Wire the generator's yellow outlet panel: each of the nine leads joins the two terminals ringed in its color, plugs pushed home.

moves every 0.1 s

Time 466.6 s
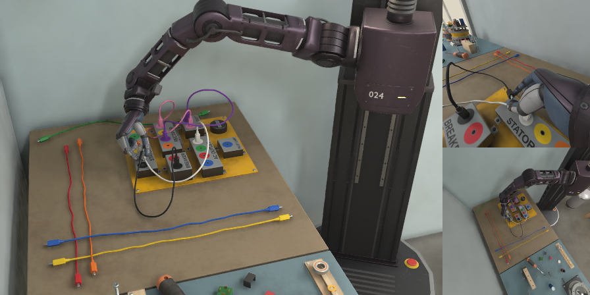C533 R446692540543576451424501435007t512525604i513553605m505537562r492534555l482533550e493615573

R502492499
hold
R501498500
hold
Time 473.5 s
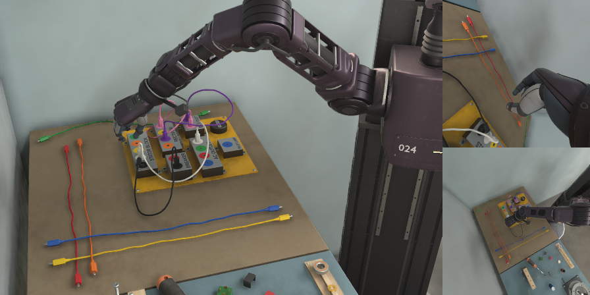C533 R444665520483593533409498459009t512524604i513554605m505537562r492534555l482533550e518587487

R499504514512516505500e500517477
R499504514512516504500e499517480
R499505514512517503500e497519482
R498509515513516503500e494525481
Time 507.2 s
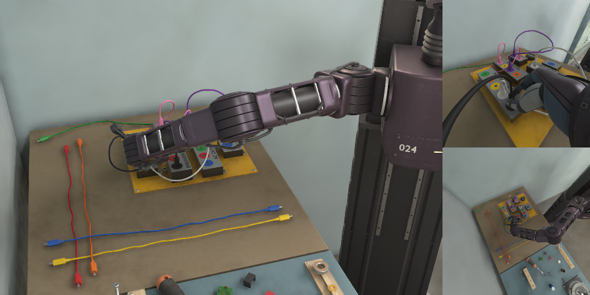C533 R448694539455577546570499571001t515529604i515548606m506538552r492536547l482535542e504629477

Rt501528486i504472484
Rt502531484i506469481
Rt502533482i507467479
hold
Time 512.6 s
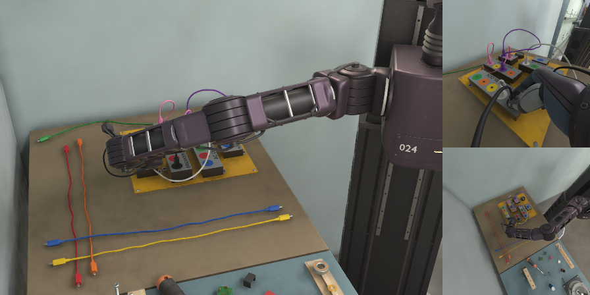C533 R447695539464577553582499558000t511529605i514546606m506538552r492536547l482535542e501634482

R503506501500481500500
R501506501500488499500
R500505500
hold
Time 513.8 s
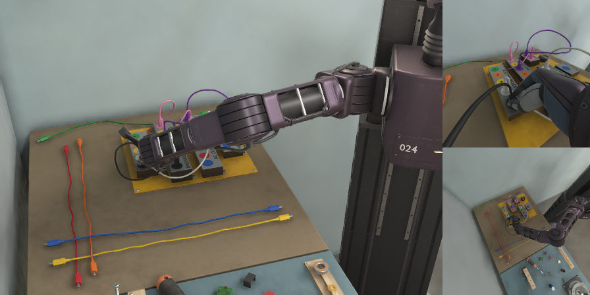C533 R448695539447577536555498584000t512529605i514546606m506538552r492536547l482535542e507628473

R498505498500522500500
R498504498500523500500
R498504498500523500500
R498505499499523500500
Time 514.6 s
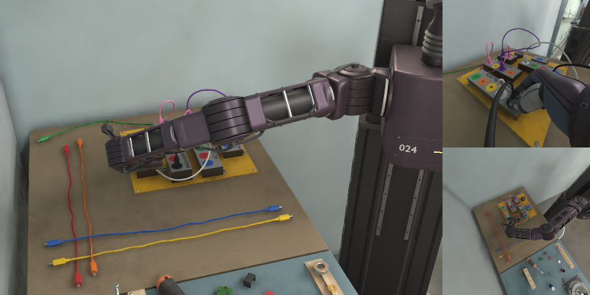C533 R447695539465577553583498556000t509531604i514548606m506538552r492536547l482535542e500635483

R503505501499480500500
R502505501500486500500
hold
hold
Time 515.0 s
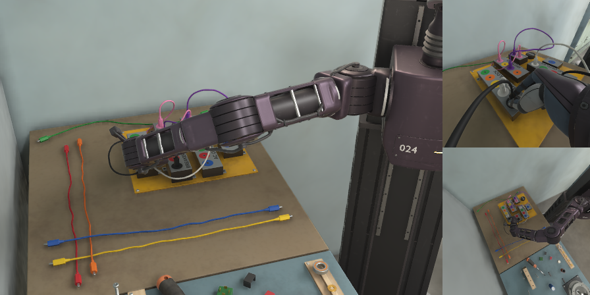C533 R447695539455577546570499571000t512531604i514548606m506538552r492536547l482535542e504631477

hold
R501505501499492499500
R501505501499483499500
R502505501500478499500
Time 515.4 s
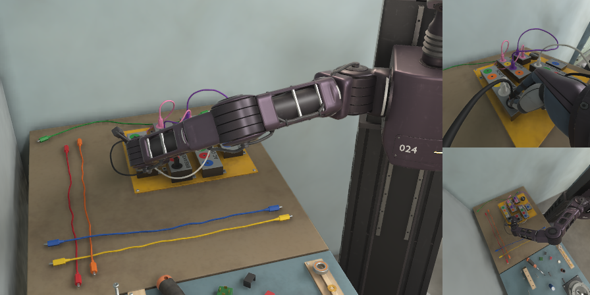C533 R447696539451577541563498577000t513530604i514548606m506538552r492536547l482535542e505630475

R501505501500480500500
R500505500500494500500
R498505499499509500500
R497505498499519499500
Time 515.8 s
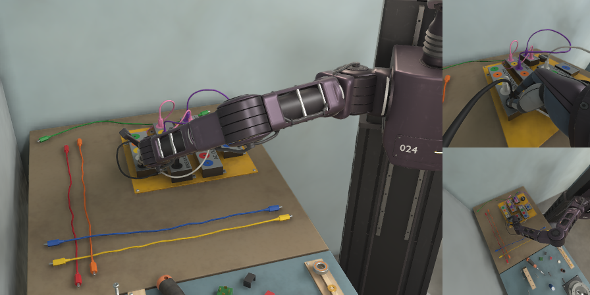C533 R448696539447577536555498584000t514530604i514547606m506538552r492536547l482535542e507629473

R497505498499522500500
R498505498499523500500
R498505499499523500500
R498505499499523500500
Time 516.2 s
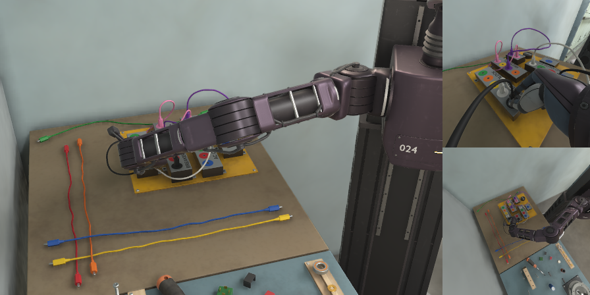C533 R447696539458577548574498567000t511531604i514548606m506538552r492536547l482535542e502633479

R498506499499520500500
R500506500499506500500
R502506501499491499500
R503506501500481499500e510488482
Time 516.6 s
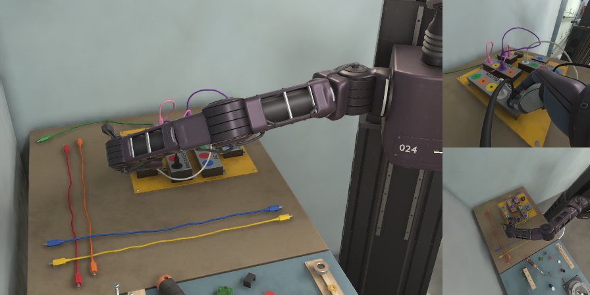C533 R447696539465577553583499556000t509532603i514548606m506538552r492536547l482535542e500635482

R502506501500480499500
R502506501499486499500
hold
hold
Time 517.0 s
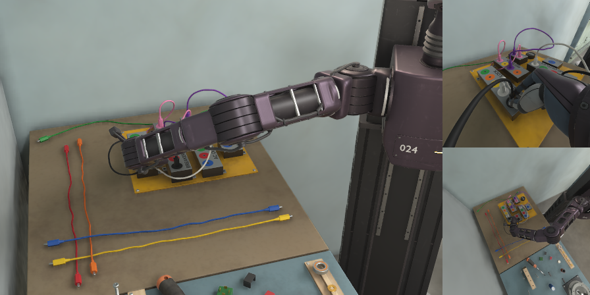C533 R447696539456577546570498571000t512531604i514548606m506538552r492536547l482535542e503631477

R500505500500500500500
hold
hold
R501506501499492499500
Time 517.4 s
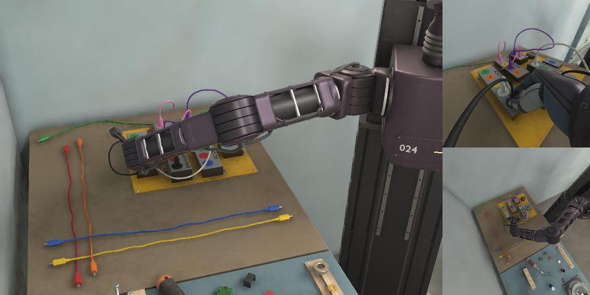C533 R447696539455577546570498571000t512531604i514548606m506538552r492536547l482535542e503631477

R501506501499483499500
R501505501499478500500
R501505501500480500500
R500505500500494500500
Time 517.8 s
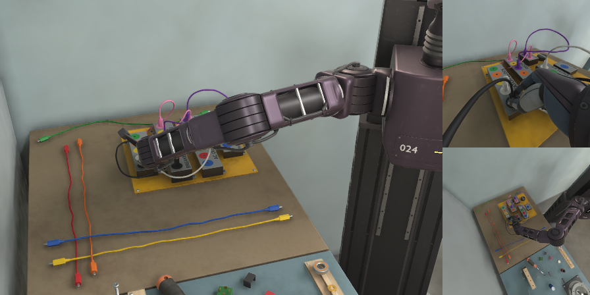C533 R448696539446577535552498585000t514531604i514548606m506538552r492536547l482535542e507628473

R498505499499509499500
R497505498499519500500
R497505498499522500500
R497505498499522500500
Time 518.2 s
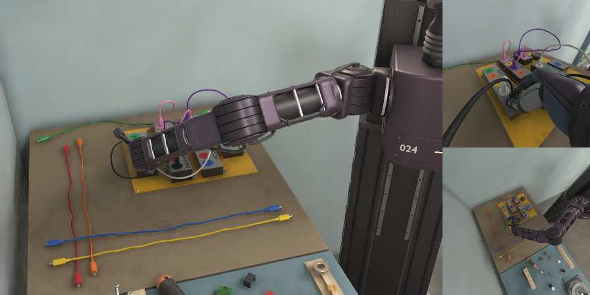C533 R447696539453577544566498575000t512531604i514548606m506538552r492536547l482535542e504631476

R497505499499522500500
R497506499499523500500
R498506499499520500500
R500506500499507500500
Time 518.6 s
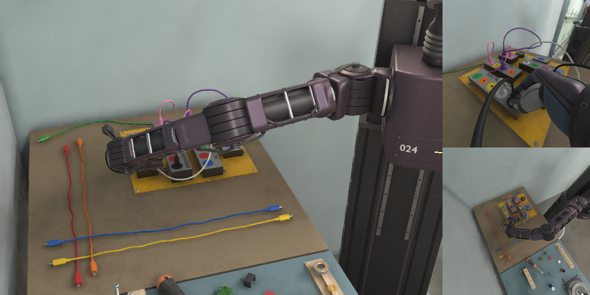C533 R447696539465577554583498556000t510532603i514549606m506538552r492536547l482535542e499636484

R501506500499491500500
R502506501499481499500
R502506501499479499500
R502505501500486499500
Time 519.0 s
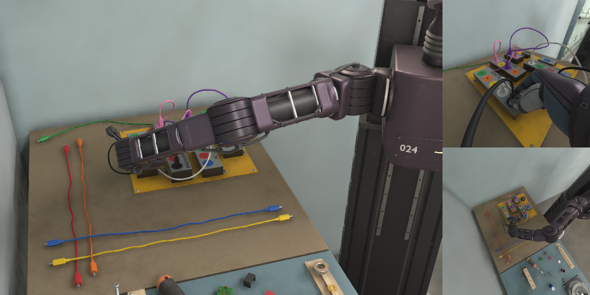C533 R447696539458577548574498567000t511532603i514549607m506538552r492536547l482535542e502633478

R501505500
hold
R500505500499500500500
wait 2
R500504500t505530485i506466480m500500501r499500501l500500501
R500503500t503516494i503480491m500499504r500499503l501498502
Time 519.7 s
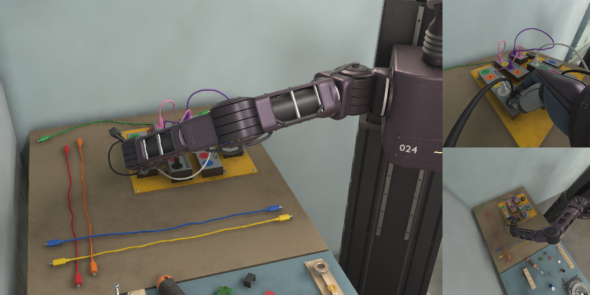C533 R447696539456577546571498571000t512532604i514549606m506538553r492536547l482535543e504632477

R500502500t502499500i500499498m499500506r500498507l500499504
R500501500t501493501i499506499m499499508r500499504l500499504
R500500500t501493500i499506499
R501497499t501493500i499505499m500499503r500500502
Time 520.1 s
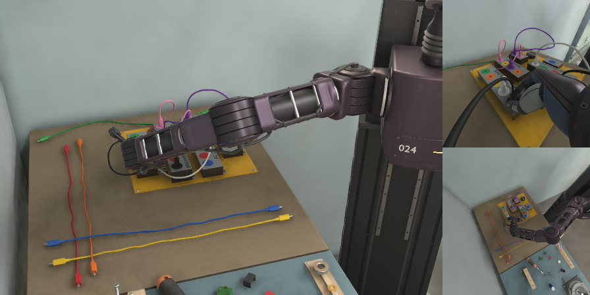C533 R447696539456577546570498571006t512526604i513553605m505537561r492534552l482533547e504632477

R503493498t500498500i499504500m500500501l500500501
R504489497i500502500l500500501
R505485496500499500500i500500501r500500502l500500501
R506482495500498500500l500500501
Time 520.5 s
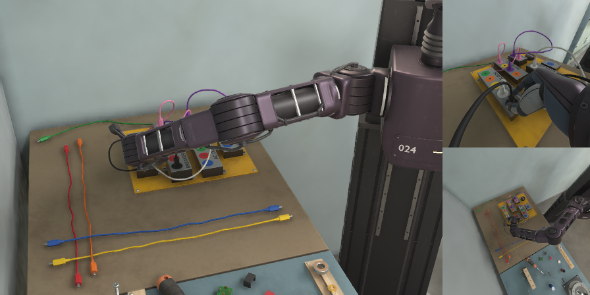C533 R448692538456577545570498571010t512524604i513556605m505537562r492534554l482533548e505629475

R505481494499495499500i500499500l501500501
R503481493498491497500
R500482494496486496500l500500501
R498484495496482495500l500500501
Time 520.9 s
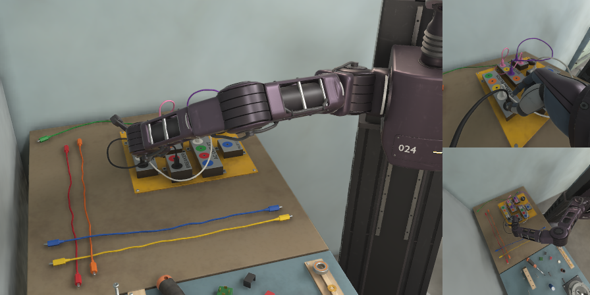C533 R449686535454580538562498579009t512524605i513555605m505537562r492534556l482533549e508620473

R496484495496481494500
R496484494497481493500
R496484494497481493500
R496484494497480493500
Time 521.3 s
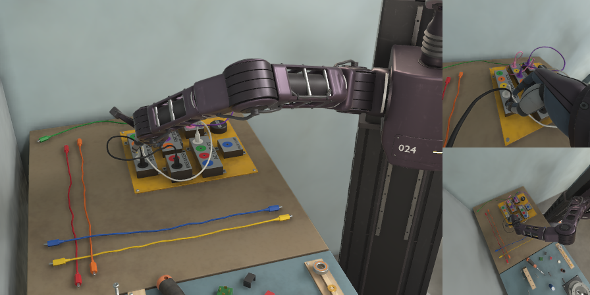C533 R447680533453586522540498592009t512524605i513555605m505537562r492534556l482533550e511610474

R496484494497480493500
R495484495498480493500
R495485495499481493500
R495485494499481493500
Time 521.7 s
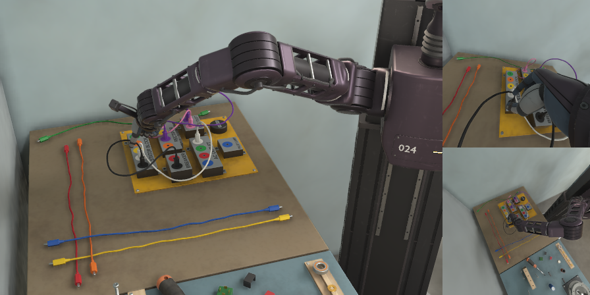C533 R445674530458591507514498599009t512524605i513555605m505537562r492534556l482533550e513600479

R495484493500480493500
R495484494500480493500
R495484494501480493500
R495485493501481492500
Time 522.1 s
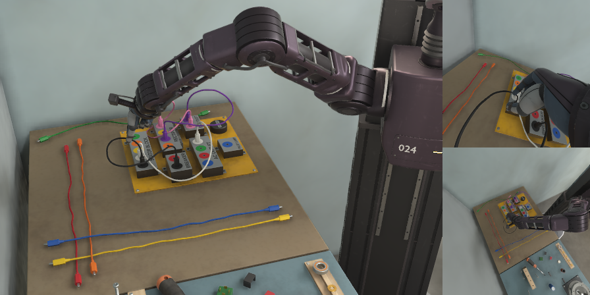C533 R443668527467594497487498599009t512524605i513555605m505537562r492534556l482533550e515592486

R495486493502481492500
R495487493502481492500
R495491492503482491500
R494495491504483490500
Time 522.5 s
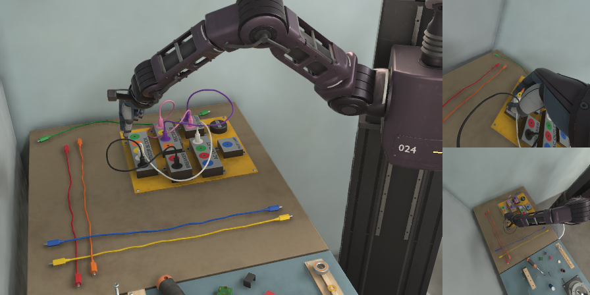C533 R441664524479598493462498593009t512524605i513555605m505537562r492534556l482533550e516586493

R493499490506484489500e493500517
R493500490507484489500
R493501490508484489500
R493501489508484489500
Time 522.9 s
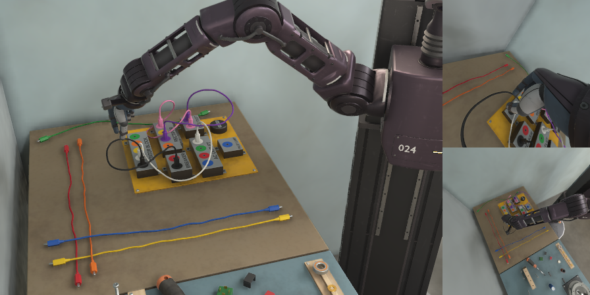C533 R438664521493600498445498584009t512524605i513555605m505537562r492534556l482533550e514586498

R493502489509484490500
R494502489509484490500
R494502489510484491500
R494502489510484491500
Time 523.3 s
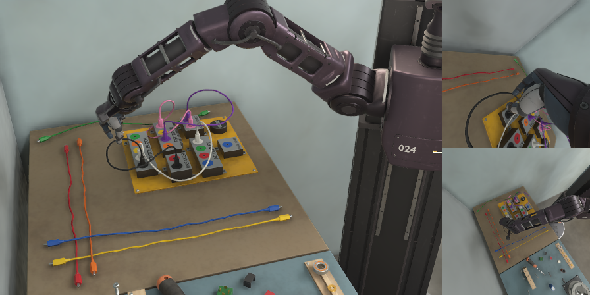C533 R436665517508599512426498568009t512524605i513555605m505537562r492534556l482533550e511589499

R494502489510484492500
R495502490510485493500
R497501493507490496500
hold
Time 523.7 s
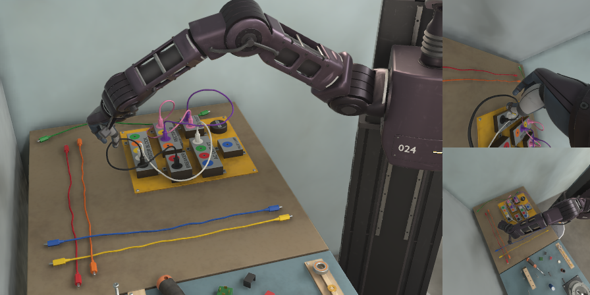C533 R433665514513595526415497552009t512524605i513555605m505537562r492534556l482533550e509593497

hold
R501499501500500500500
hold
hold
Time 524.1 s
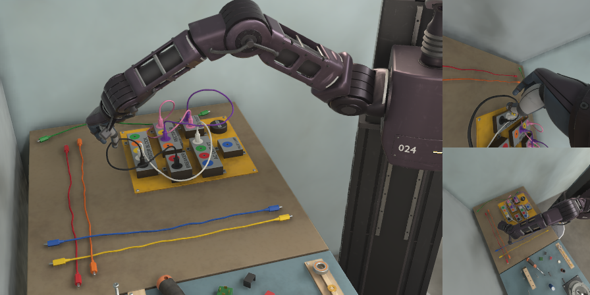C533 R433665514514595527414497552009t512524605i513555605m505537562r492534556l482533550e508593497

R499500495504494498500
R497501491509488495500
R495503489512485494500
R495503489513485495500
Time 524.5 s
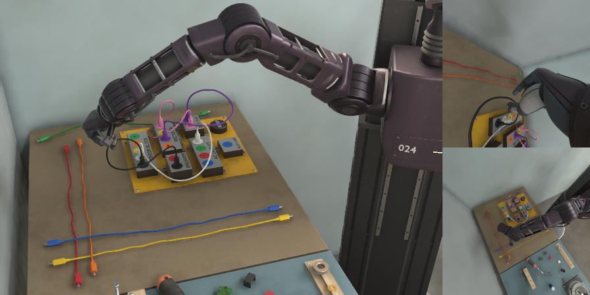C533 R432666512514592535410498543009t512524605i513555605m505537562r492534556l482533550e508595495

R495503489513484496500
R496502489513484497500
R496502489513484497500
R496502489513484498500
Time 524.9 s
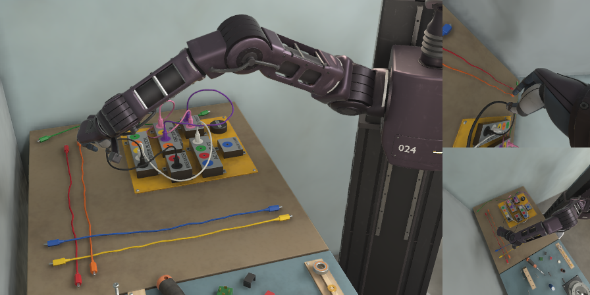C533 R430667508509583556402497520009t512524605i513555605m505537562r492534556l482533550e508598490

R496502489512484499500
R496503489511483500500
R495503489508482500500
R495502489505481500500
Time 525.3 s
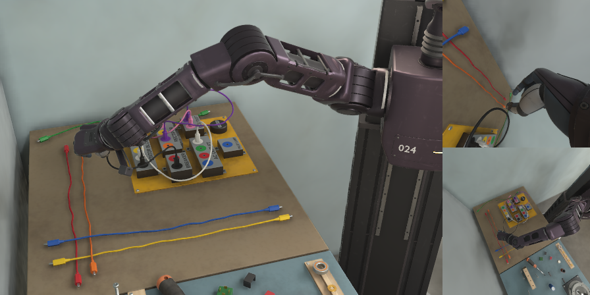C533 R427668504498574567400497500009t512524605i513555605m505537562r492534556l482533550e510601483

R495502490501480500500
R496502489499479500500e504496498
R496502490498479500500e503497497
R495502489498479500500e504502492
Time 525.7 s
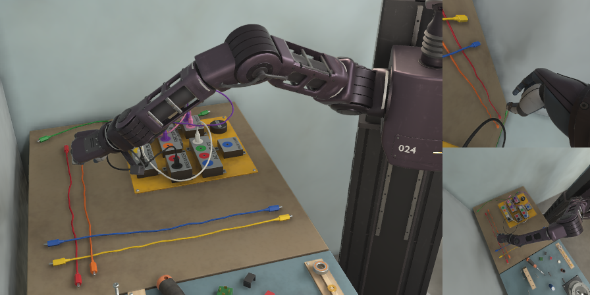C533 R424669499478573565405497470009t512524605i513555605m505537562r492534556l482533550e512599482

R494502490498479499500e505511484
R494503490499479499500e505521476
R494501489499479500500e504525476
R495502489499479499500e500523484
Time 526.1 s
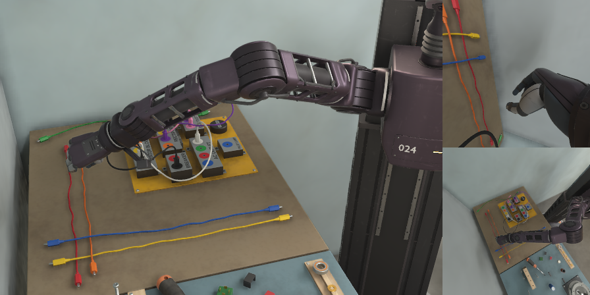C533 R421670495462574555416498445009t512524605i513555605m505537562r492534556l482533550e514605474

R495502489498479499500
R494501489498478499500
R494502490498478499500
R493502490499479499500
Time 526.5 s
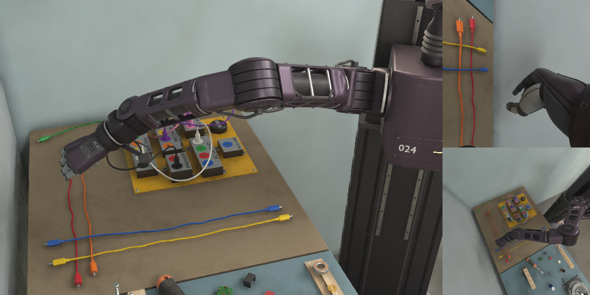C533 R418671490449576541436498424009t512524605i513555605m505537562r492534556l482533550e512610473

R493502490499479499500
R494503490499479499500e484504520
R494507491500479500500e485506520
R494510491500480502500
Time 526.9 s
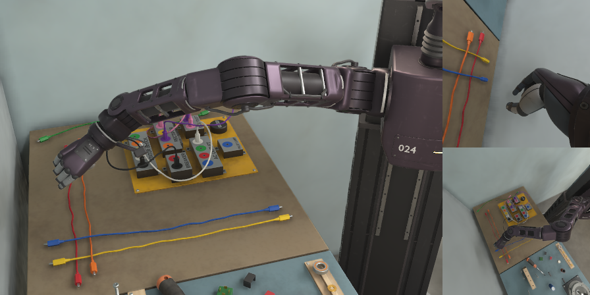C533 R415672486442577527456498410009t512524605i513555605m505537562r492534556l482533550e507612479

R494516491501480504500
R494520490501480506500
R494523490501480507500
R494524490501480508500e486535512
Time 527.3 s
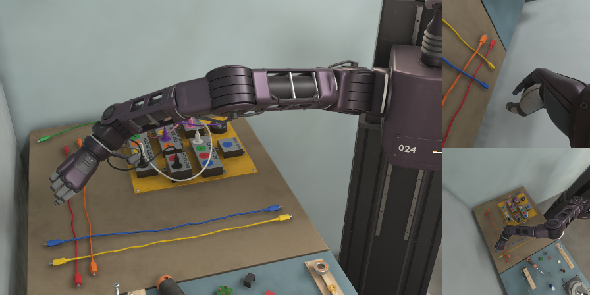C533 R412679482432573511482498402009t512524605i513555605m505537562r492534556l482533550e501620484

R494524490500480508500e489541511
R494523491500481507500e489546513
R494522491499482507500
R495519493499484506500
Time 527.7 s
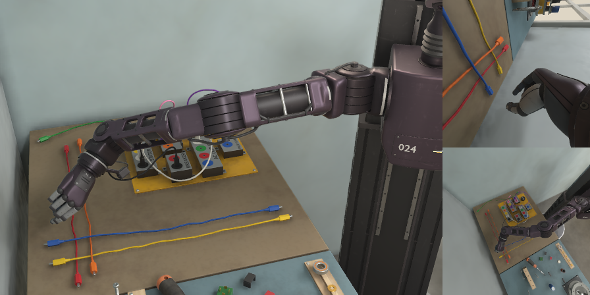C533 R408689477425565491511498401009t512524605i513555605m505537562r492534556l482533550e497636489

R497513495499488505500e494528521
R499507497499493503500e496521514
R501503498499497501500
hold
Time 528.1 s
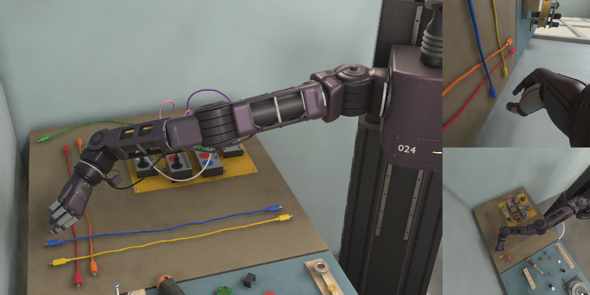C533 R407693475423562481522497403009t512524605i513555605m505537562r492534556l482533550e495643495

hold
hold
R502504500500499500500
R502510501
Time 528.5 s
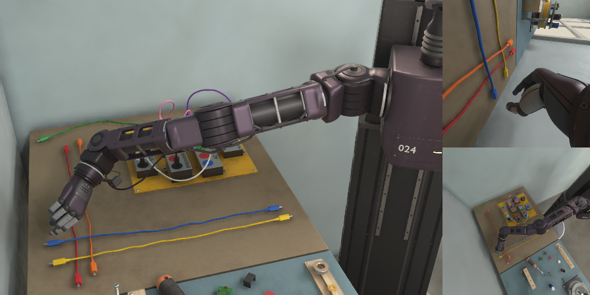C533 R407694475424562480523497403009t512524605i513555605m505537562r492534556l482533550e495644495

R501518501500498500500
R501522501500498500500e499528518
R501521501500498500500e501528520
R502516501
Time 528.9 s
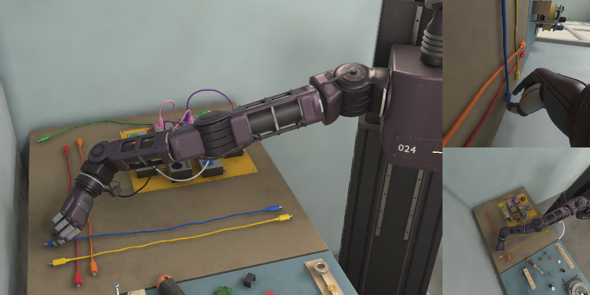C533 R407702475424562479525497403009t512524605i513555605m505537562r492534556l482533550e495653501

R503509500
R503505500
hold
hold
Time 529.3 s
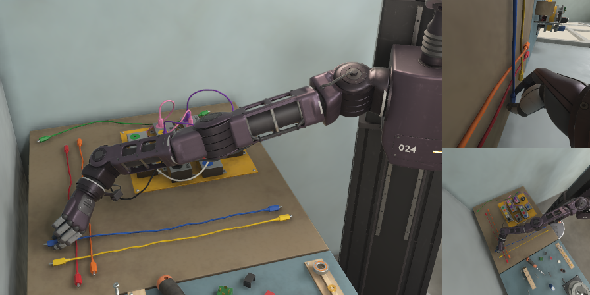C533 R407704475424562478525497403009t511524604i513555605m505537562r492534556l482533550e495655503

hold
R502501500t501505500i500496500
hold
Rt501505500i500495500
R501501500t502505500i501494500
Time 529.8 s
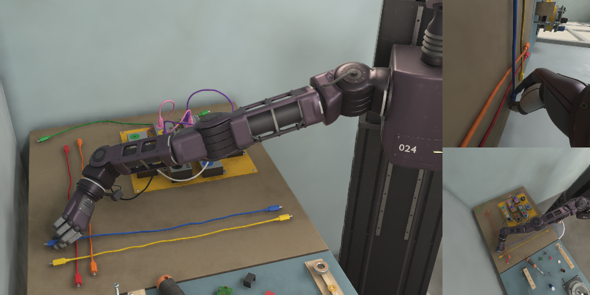C533 R407704475424561478525497403005t511527605i513554606m505537562r492534556l482533550e495656504

Rt502505500i501493500
Rt501502500
Rt502511496i502487495m500500499r500500499l500500499
Rt503522491i504477489m500500497r500500497l500500498
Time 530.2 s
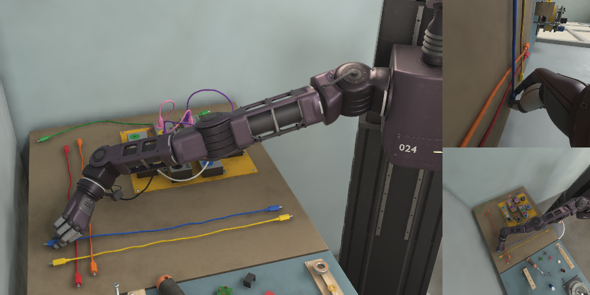C533 R407704475424561478526497403003t511529605i513552607m505537562r492534556l482533550e495656504

Rt505529485i507469483
R501502501501500500500t504527487i506470484m500500497l501500498
Rt504526487i506470484m500500497r500500498l501501498
Rr500500498
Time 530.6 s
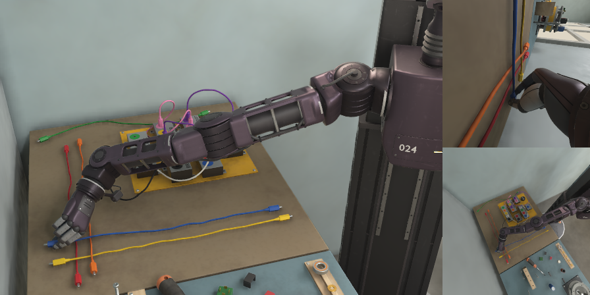C533 R407704475424561478526497403000t512532604i513551606m505537558r492534552l482534547e495656504

Rm500500497r500500498l500500498
R501500502t503525488i506471485r500500498l500500498
R501497502t503524488m500500498r500500498e501501495
R502491502501501500500t503523489i506472486m500500498r500500498l500500498e503498485
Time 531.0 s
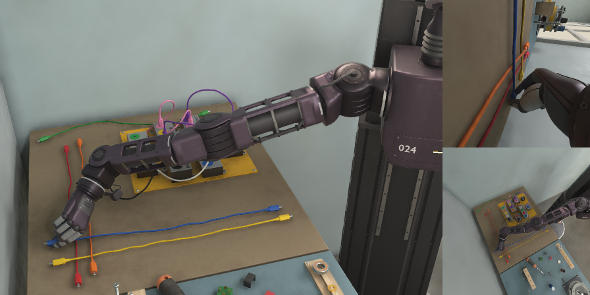C533 R407704476424562478526497403000t512532604i513550606m505537555r492534550l482534545e495656504

R504482501501503499500m500500498r500501498e504492475
R506475501501507498500t502517493i504480491m500500498l500501499
R508472503501512496500t501510497i502486495m500501498r500501499l500501499
R510472506501516494500t501511496i503485495
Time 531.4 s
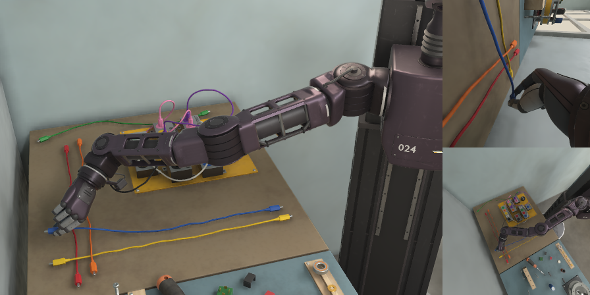C533 R409695477425565487515498401001t512530605i513550606m505538553r492535548l482535543e498651491

R511472508501518493500t501515494i503483493r499501499
R512473508500519493500t502519492i503482492
R511473508500520493500t502521491i503480491e513477473
R511474508499520492500t502524490i504478490e512476478
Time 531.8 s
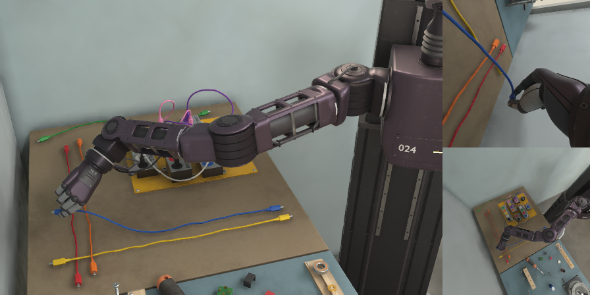C533 R413685480431572506489497401001t512530604i515549606m505538552r491536547l482535543e503642478

R511473509499521492500t503525488i504476488e512477480
R511474509499520493500t503518493i501482492
R511475509498520493500t503515494i501485494
R512478510497520493500t504518493i501482492
